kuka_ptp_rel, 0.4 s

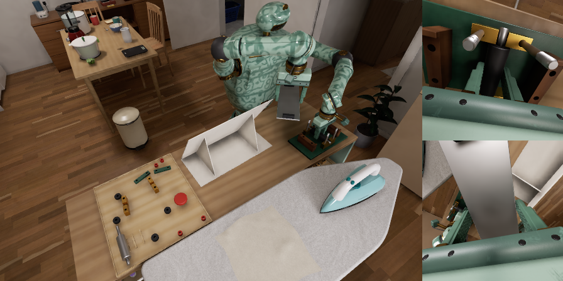R joints 153 29 -124 75 -90 121 38, 533 -227 329, 0 0 -100, -69 -72 0, 79. L joints 108 5 -103 68 -110 97 34, 571 0 38, 1 0 -100, 3 -100 0, 31. Torso joints 238. Base. Camera 1049 -831 889, -62 31 -72, 50 86 -6

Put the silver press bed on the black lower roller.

R: PTP_REL {A1 -0.04, A2 -0.04, A3 0.06, A4 -0.04, A5 -0.05, A6 0.05, A7 0.00}
R: GRIP(69.3)
L: PTP_REL {A1 1.11, A2 0.29, A3 0.33, A4 0.27, A5 0.49, A6 0.78, A7 -0.41}
L: GRIP(45.5)
